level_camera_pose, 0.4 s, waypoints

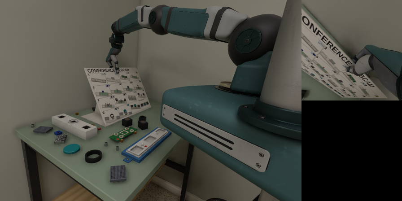R -199 90 920, 39 91 -10, -78 39 48, 0, tips 15 39 125, 21 51 126, 4 52 125. Base. Camera 1133, 2 26 96, 100 -8 0
R450522480539591490422539548000t500500500i500500500m500500500 B500500500

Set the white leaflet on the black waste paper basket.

R453521479541590487423543547000t505538479i497473486m501489494
